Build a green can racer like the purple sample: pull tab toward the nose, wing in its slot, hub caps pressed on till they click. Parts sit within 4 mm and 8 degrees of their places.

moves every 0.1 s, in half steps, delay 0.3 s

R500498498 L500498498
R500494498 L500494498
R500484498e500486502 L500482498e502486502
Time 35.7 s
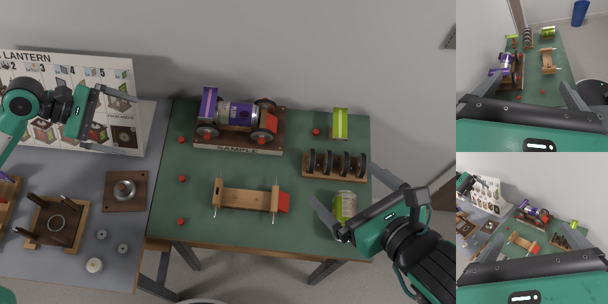C565 R537661311458548577587497550110e608709239 L434692358585552495477529407110e328710306

R500470496e498472500 L498468498e502470500
R498456496e500460502 L498456496e502460502
R498446496e502450508 L500448496e504458506
R500450498e502454506 L500452498e504460506
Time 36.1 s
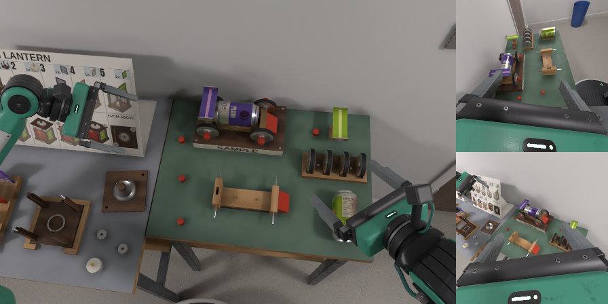C565 R537659311458548577587497550110e608707239 L434689359585552495477529407110e328708307

R500464498e498466500 L500462498e504464502
R500462498e498466500 L500460498e502462500
R498456498e498460502 L498456498e502460502
R498456498e500460502 L498458498e502460502
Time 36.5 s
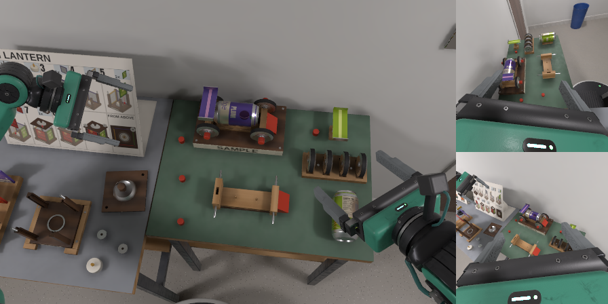C565 R537648311458548577587497550110e608697240 L434679358585552495477529407110e328699307

R500460496e500462500 L500460498e502462502
R500462496e498466500 L500462498e502464502
R500464498e498466500 L500462496e502464500
R500470498e496472494 L500470496e502466498
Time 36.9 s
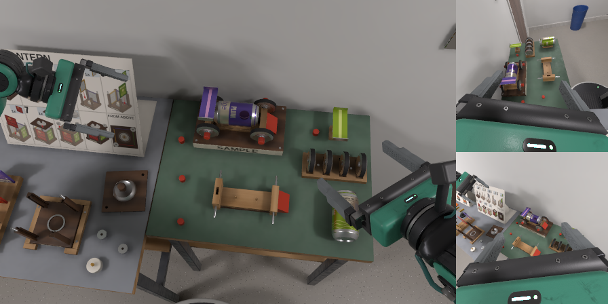C565 R537639311458548577587497550110e608688240 L433670358585552495477529407110e328690307

R500484498e496484494 L498484498e500480498
R498494496
L500498498
hold
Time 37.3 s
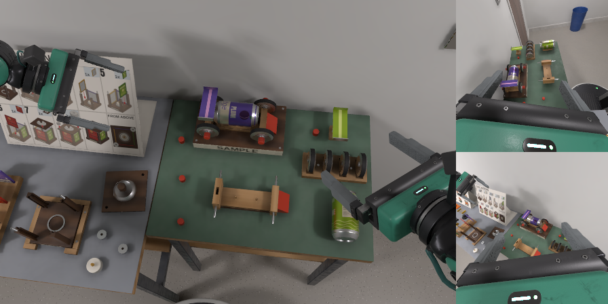C565 R537633311458548577587497550110e608681239 L434663358585552495477529407110e328682306

R500498498
hold
B500500506
B500500520
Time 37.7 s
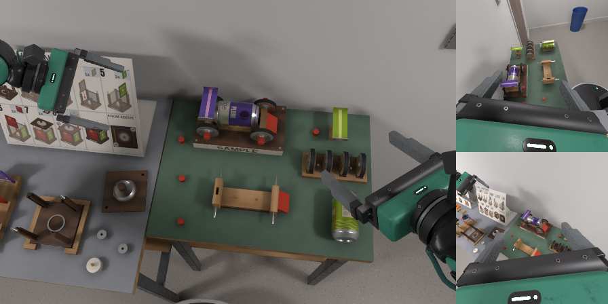C565 R537633311458548577587497550110e608680239 L434663359585552495477529407110e327681306

B500500536
B500500550
B500500560
B500500564
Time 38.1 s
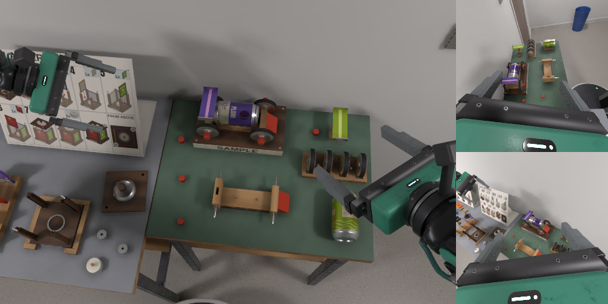C565 R534633314454548575585497553110e607680243 L428663357585552499481529406110e325681303

B500500561
B500500555
B500500543
B500500529
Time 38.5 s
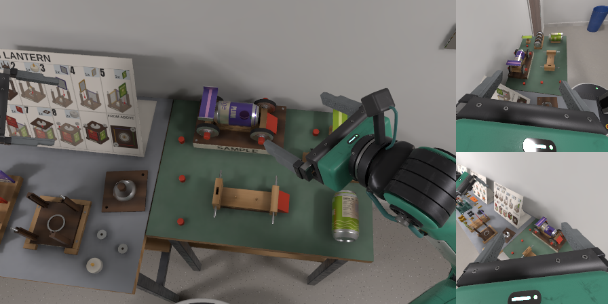C565 R516633326443548567575497566110e599680269 L405663352585552513496529404110e311681279

hold
hold
hold
hold
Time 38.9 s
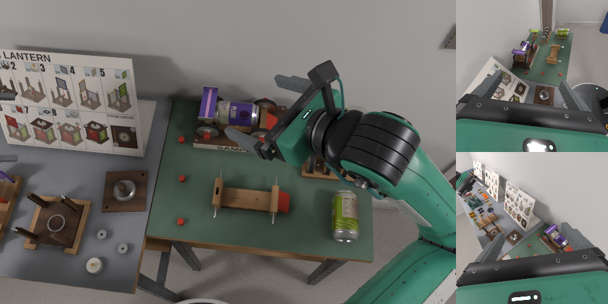C565 R499633333434548558565497576110e590680289 L386663343582552524510529405110e304681259

hold
R500500498 L502500496500500500462
R512514501496502502500 L518510495500500502500
R528532506490504505500 L536522496500500504500
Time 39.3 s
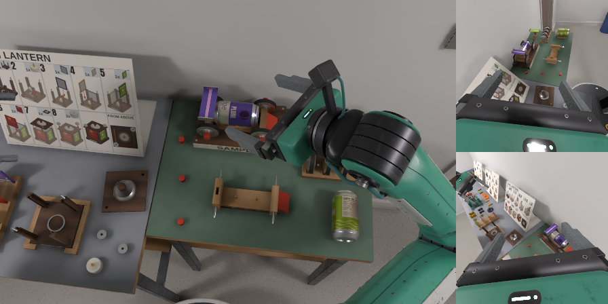C565 R500633333434548559565497576110e590680289 L386663344582552524510529405110e304681259

R545554511477510515500 L558534493498500508500
R559572515463518524500 L577546490497500514500
R565580516450526529500e498564430 L587554491497502520500
R565580516444530531468e491556439 L589556491495502524500
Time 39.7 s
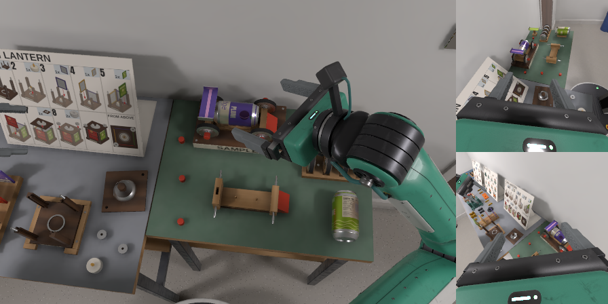C565 R504638335434549557567504574110e591683285 L392667343581554524509529405072e305682260

R563582515440532531500 L587558491495500526500
R563582515438532531500 L583556491495500526500
R565584516438536529500 L585556489493502526500
R565584514439536525500 L585556489493502526500
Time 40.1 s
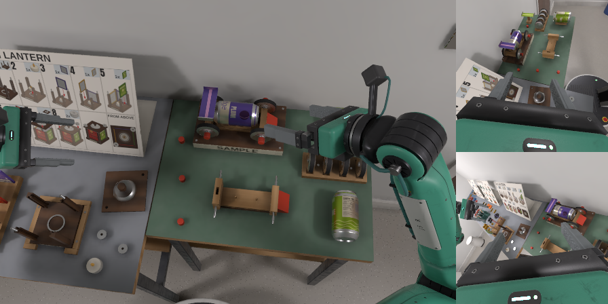C565 R518656339433555550574545550097e591697269 L411679342572567521504526403072e312685271

R565582516439538525500 L585556489495502526500
R565582516437540523500e501508476 L585556489495502524500
R563580514439540519500 L583556489495500524500
R561580513441540517500 L583558491495500526500
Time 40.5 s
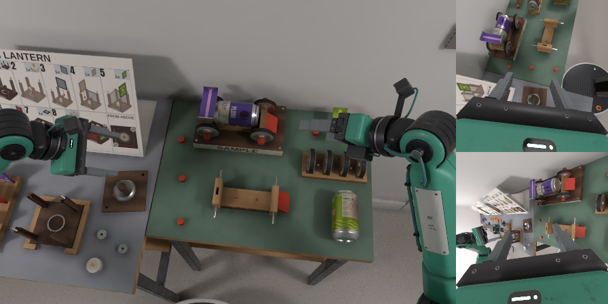C565 R533675343432562539568574501078e591703258 L430692340557581516498521402072e324688286

R561582515439542517500 L585558489493502526500
R563582515439544515500 L585558489493502526500
R563582514439544511500e508490506 L581558488495502526500
R561582513439544511500 L577556488495502524500
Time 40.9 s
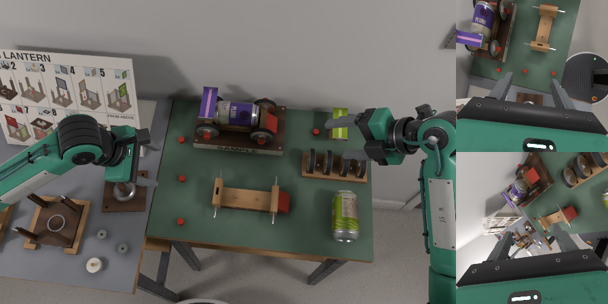C565 R545691346433567530551572453078e592704252 L446704339543590512494516401072e343690300

R559582513439546509500 L577556488495502524500
R559586513442546505500 L579558488495502524500e611494522
R559588513450540503500 L579560490495502524500e611494516
R553584511462530502500 L575558490495500522500e608496508
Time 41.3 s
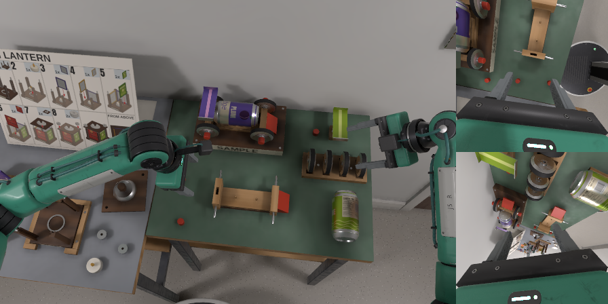C565 R561712351433573518517538409078e594702253 L467719337522597505489508401072e366691310

R543578510476520499500 L575562490495500518500
R532562508490510497500 L571562492497502512500
R516538503 L555558491500502506500
R506516500500500498500 L540548494500500502500
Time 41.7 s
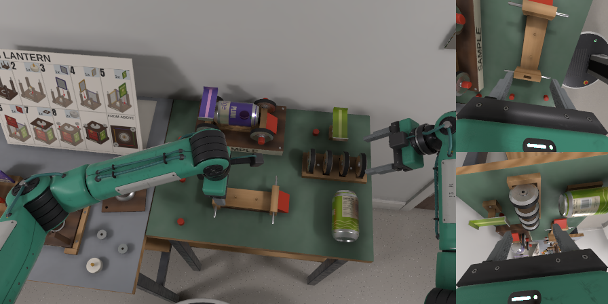C565 R574732354435575509490503401078e593700258 L485733335504600500488501401072e390690313

L522530495
R498498498 L508512496
L500504498
hold
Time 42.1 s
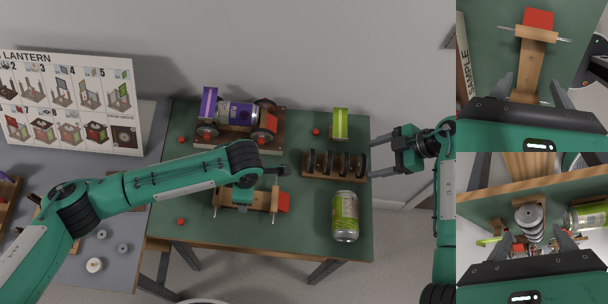C565 R578740356436576508488500401078e592701260 L497745334499600499487498401072e406693310

hold
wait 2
L498496498
R494496496 L496496498
R494494496 L496496498
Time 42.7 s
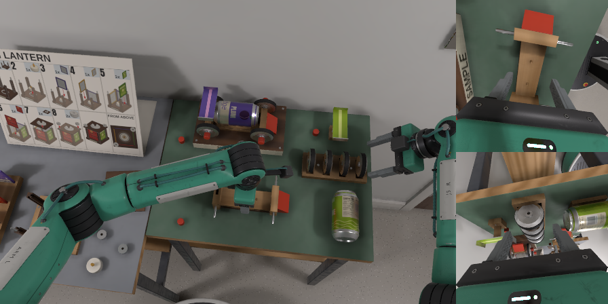C565 R578740356436576508488501401078e592701260 L497746334499600499487499401072e408693309

hold
hold
hold
R492510500e487512509 L496508500
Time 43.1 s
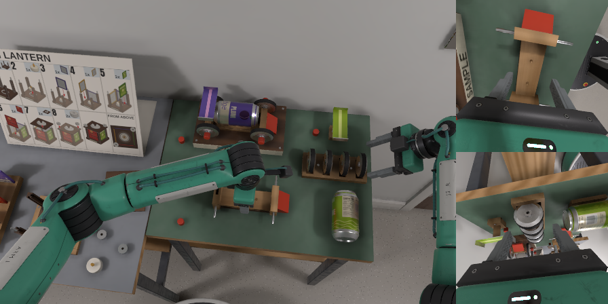C565 R577740355436576508488500401078e592701260 L497746334499600499487499401072e408693310

R486524503 L494520504502500500500
R480538505 L494530506
R480544505 L496534504
R486540501500500502500 L498532502e508506494
R494530500 L498528500e508504496
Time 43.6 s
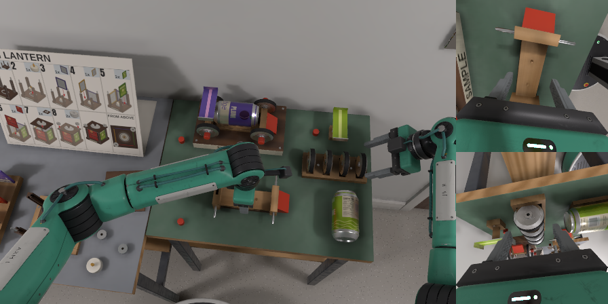C565 R576743356436576508488501401078e590703260 L496748335499600500487499401072e407694309

R496520498 L498518498
R496510498 L498508496
L498502498
R498498498
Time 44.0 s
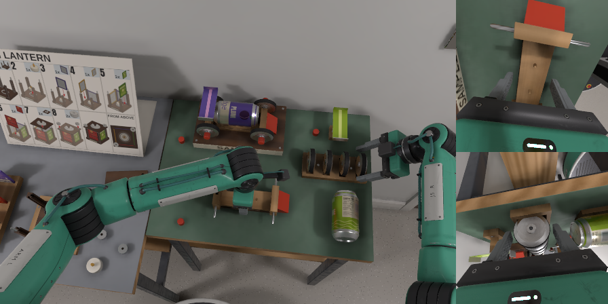C565 R573751357435576508488500401078e588706262 L496756336499600500487499401072e408696308

hold
R498498498500500498460 L498498498500498500460
R498496498500500498460 L498498498500498500460
R498496498500500500460 L498496498500500500460
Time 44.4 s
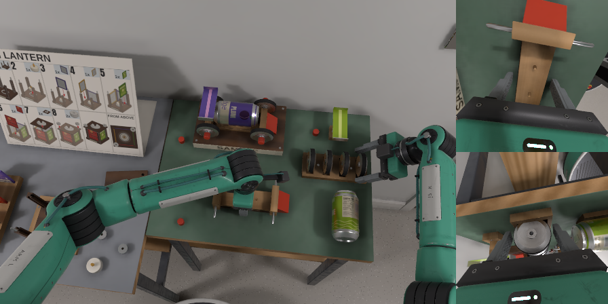C565 R573753357435576508488500401078e587706262 L496757336499600500487500401072e408697307

R498498498500500500490 L498498498500500500490
R498498498500500500490 L498498498500500500490
R498498498500500500490 L498498498500500500490
hold
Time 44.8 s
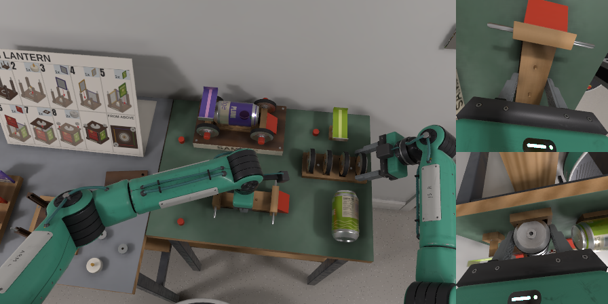C565 R573753357436576508488500401064e587706262 L496757336499600500488499401052e408697307

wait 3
R498486498 L498488498
R498474498 L498476498502502500500
R496456498 L498462500502508500500
R490442495 L498450500500516498500
R476430493500496496500e508490502 L498444506502534494500
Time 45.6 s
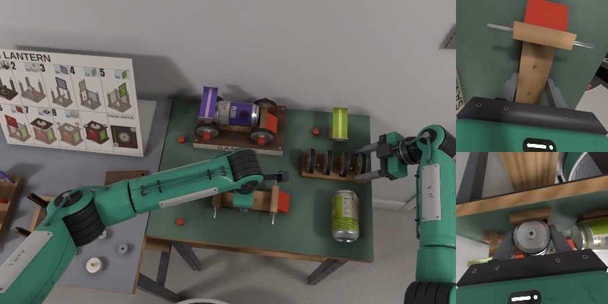C565 R573752357436576508488500401064e587706262 L496757336499600499488499401052e408697307

R458426492500490494500 L496444508504550492500e483466523
R444430493500486494500 L495446510504558492500e483462523
R434436490500484492500 L495450512504560492500e485464521
R428440490502484492500 L497450512506562492500e483468519
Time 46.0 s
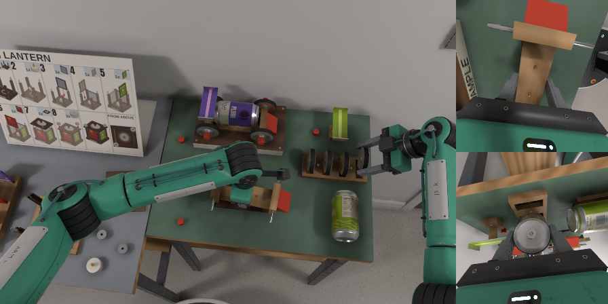C565 R571741357437577507489500401064e590704261 L496747337501600501474501404052e406693310

R425444488500484492500e515472521 L497448512508562492500e483468517
R419448488500482492500e513468527 L497448512510562493500e483466517
R415448487500482492500e506470534 L497450510510562493500e483466515
R411452485500482492500e500476540 L496458508510554495500e485472511
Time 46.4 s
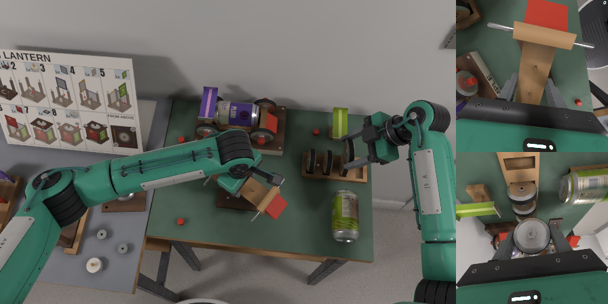C565 R557727355441581501501502400064e591702263 L496736340508600502433507426052e401685315

R411456485500482494500e498474544 L496466508508540494500e490480507
R411462485500484494500e491478546 L498478502504522496500e496490506
R415470485500486494500 L498490500502510498500
R425478484498490498500
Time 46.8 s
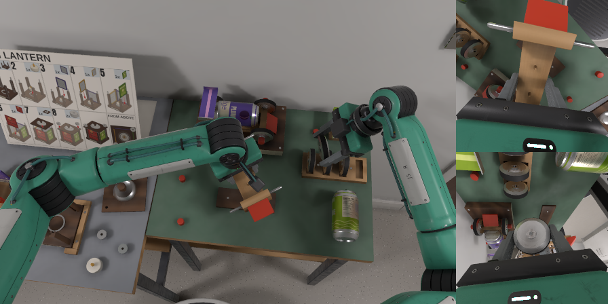C565 R539716352448585494514501401064e593695270 L495726343515599505408516464052e397678318

R441486487498496500500 L498496498
R462492492500498500500
R482498495
R494498496
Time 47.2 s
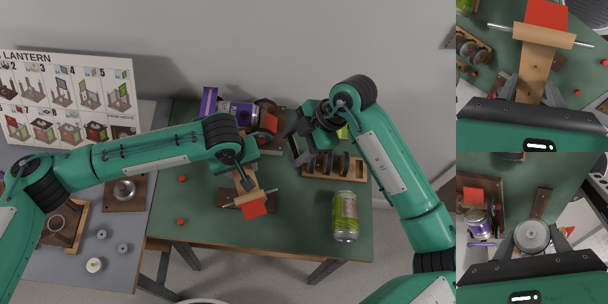C565 R520710349452587488525500403064e590693279 L495724343517598505405518475052e395677319

hold
hold
hold
R491504516
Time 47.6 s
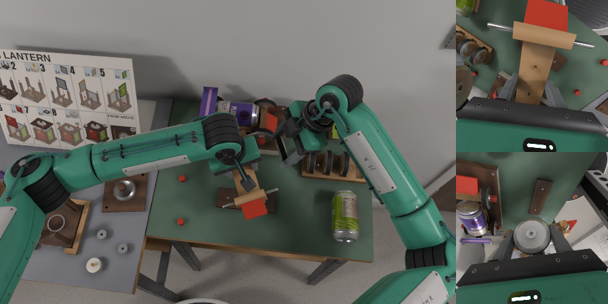C565 R516709348452587487526500403064e588694280 L495724343517598505405518475052e395677319

R482510533
R475516549502500500500
R473518557
R473518553
R474514541502500502500
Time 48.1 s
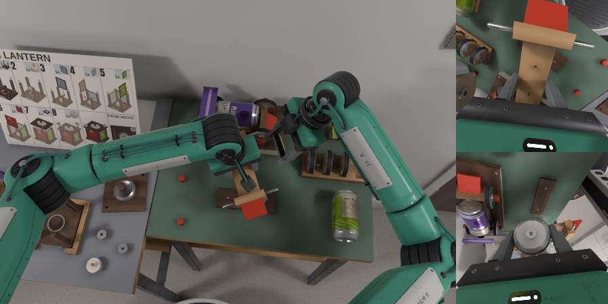C565 R514711352452587487526500403064e585695284 L495724343517598505405518474052e395677319

R479508521
R482504503
R480500495
R480500493
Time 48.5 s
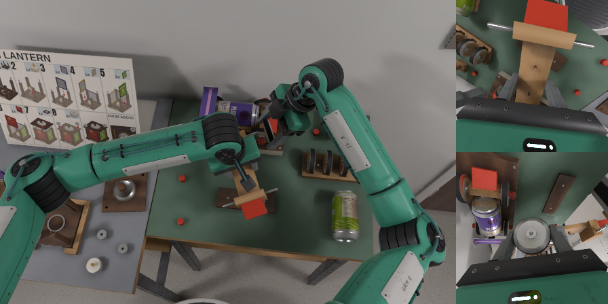C565 R508715364451586487526501403064e577697292 L495724343517598505405518474052e395677319

R486500495
R492500496
hold
hold
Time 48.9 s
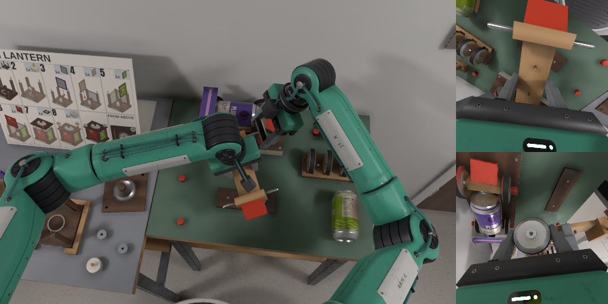C565 R504716364451586488526501403064e575698293 L495724343517598505405518474052e395677319

hold
R492498496
R484500493
R476502493
R472502492
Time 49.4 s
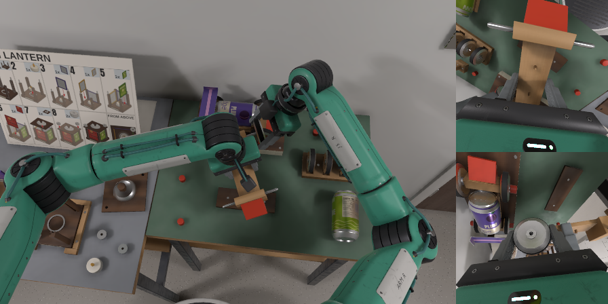C565 R503716364451586488526501403064e575698293 L495724343517598505405518474052e395677319

R478500493
R486500493
hold
R498498498
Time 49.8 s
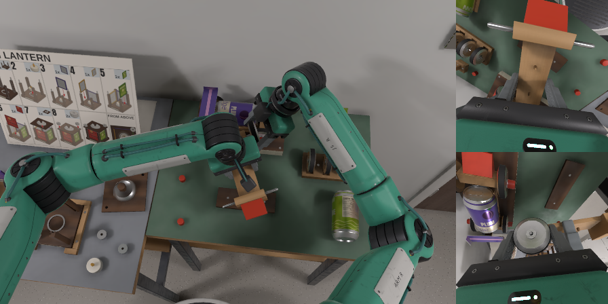C565 R499717363451586488526501403064e573699294 L495724343517598505405518474052e395677319

hold
hold
R498498498500500500514
hold
hold
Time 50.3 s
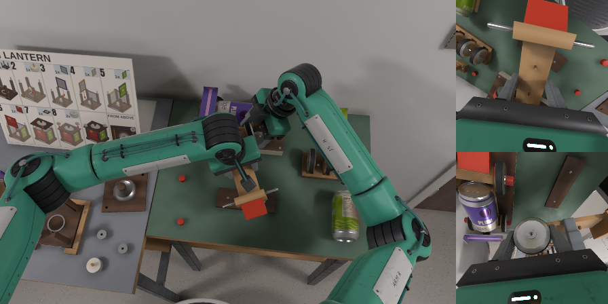C565 R498717362451586488526501403064e572700294 L495724343517598505405518474052e396677319

hold
R498496498
R506490498
R516482501
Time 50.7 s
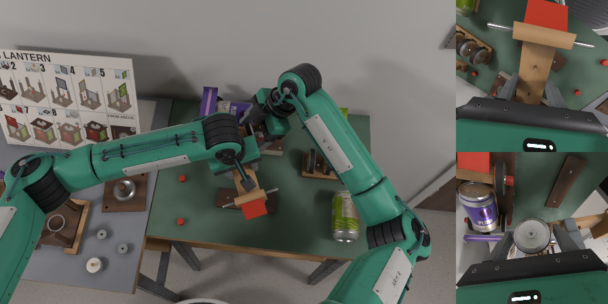C565 R498717362451586488526501403078e572700294 L495724343517598505405518474052e396677319

R532470502500502500500
R548462503e528472498
R564462502500506502500e545460486
R576466498500510504500
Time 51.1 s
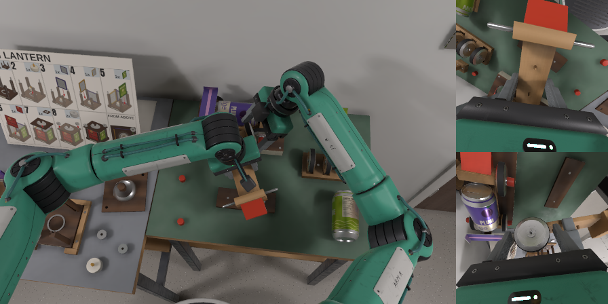C565 R500716363451586488526501403078e573699294 L495724343517598505405518474052e396677319

R587472493502512504500
R593480489502514504500
R595486487500514506500
R591496487500514506500
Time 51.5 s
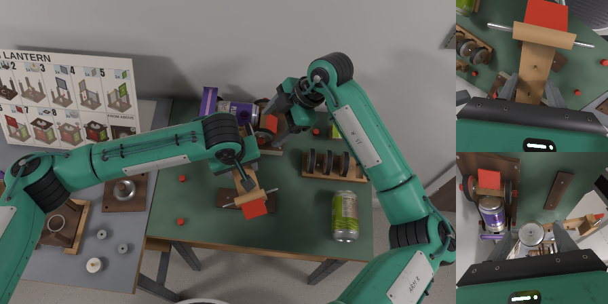C565 R514708364449585490521501402078e583691290 L495724343517598505405518474052e396677319

R591508487500514506500
R589518485500514506500
R587534485500514506500e525494449
R577548486500514506500
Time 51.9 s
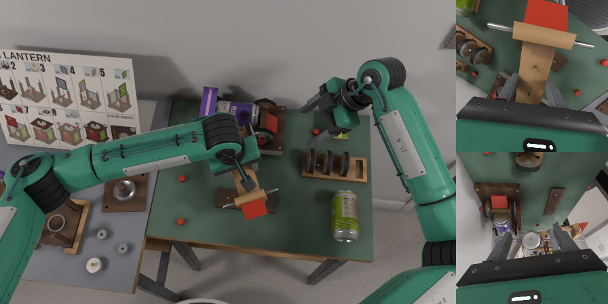C565 R535706362444583496510502401078e594686278 L495724343517598505405518474052e395677319

R567564488500514506500
R555574489500514506500
R540582492498512506500
R528582496498510504500
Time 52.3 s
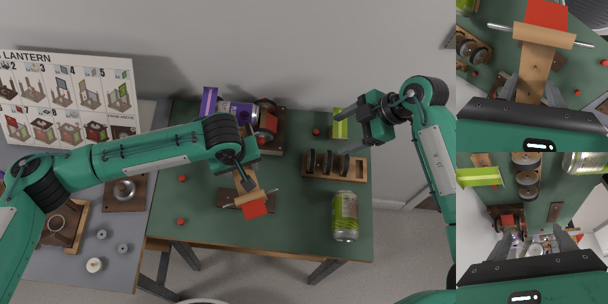C565 R554714359440580502499502400078e600683267 L495724343517598505405518474052e395677319

R516576495500508502500
R508562494
R504538496500502500500
R498514498
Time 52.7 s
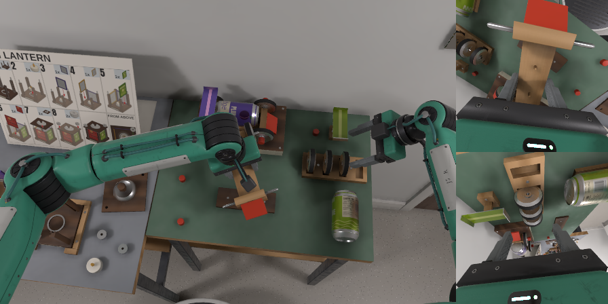C565 R564732358436577506490500400078e601687261 L495724343517598505405518474052e395677319

R498502498
hold
hold
hold
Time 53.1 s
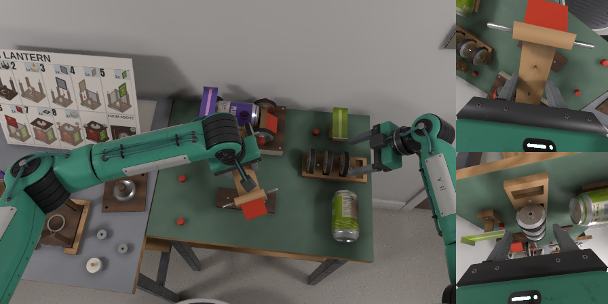C565 R566741358436576508488500401078e599690260 L495724343517598505405518474052e395677319

R492508498
R484520499
R480530499e482528507
R480536499
R486536497
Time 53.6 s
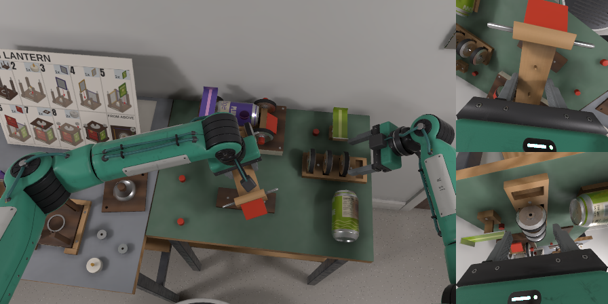C565 R565742358436577508488500401078e599691260 L495724343517598505405518474052e395677319

R494530498
R498518498500500500500
R498506498
hold
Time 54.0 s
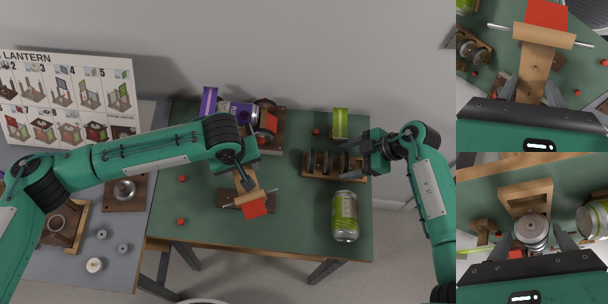C565 R561750358436576508488500401078e596695261 L495724343517598505405518474052e395677319

hold
R498496496500500500460
R498498496500500500460
R498498498500500500460
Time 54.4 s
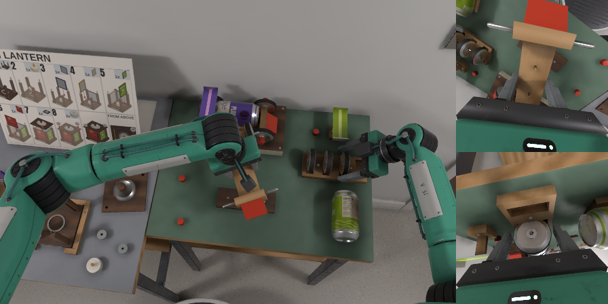C565 R561753358436576508488500401078e595697261 L495724343517598505405518474052e395677319

R498498498500500500490
R498498498502500500490
R498498498502500500490
R498498498500500500500
hold
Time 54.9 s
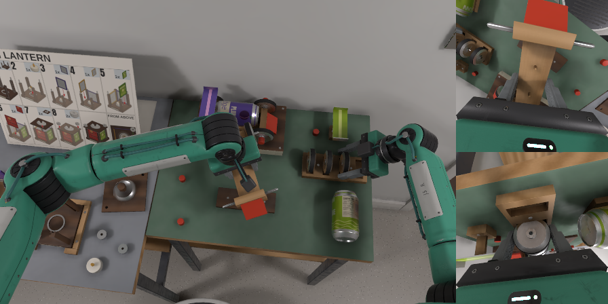C565 R561753358436576507488500401064e595697261 L495724343517598505405518474052e395677319

hold
hold
hold
R498486498
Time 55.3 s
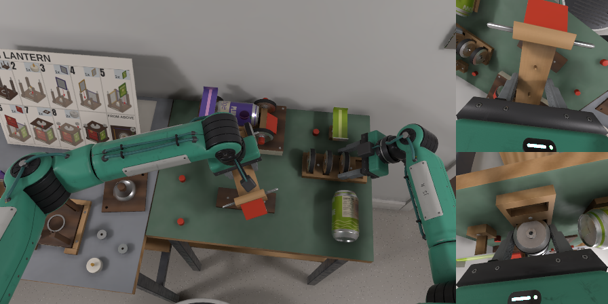C565 R561753358436576508488500401064e595697261 L495724343517598505405518474052e395677319

R498472498
R496454498
R490438495500498498500
R474426491500492496500
R461422488502488494500
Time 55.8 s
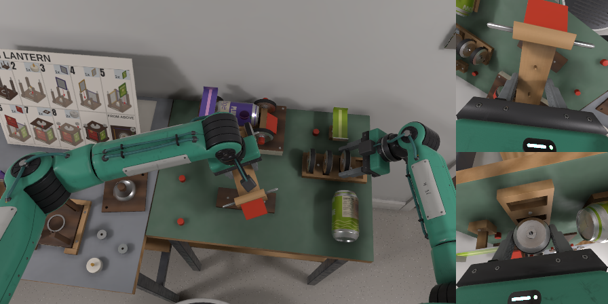C565 R561750358436576508488500401064e596695261 L495724343517598505405518474052e395677319

R445424485502484492500
R435428484501482490500
R427432482501482490500e492496528
R421436480501480490500e486504533
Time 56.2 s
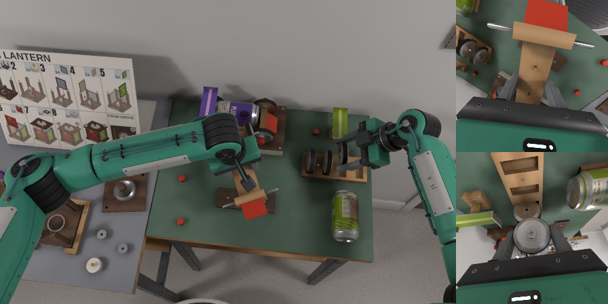C565 R555734357438579505495502400064e599689261 L495724343517598505405518474052e395677319

R417444477500480492500
R417450477500480492500
R413454477500480492500
R415462477500484492500
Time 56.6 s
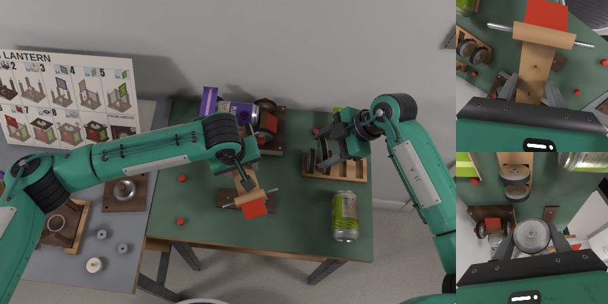C565 R539720353445584497509502400064e599687266 L495724343517598505405518474052e395677319

R423474480498488496500
R437482483498492498500
R461490488
R480496495
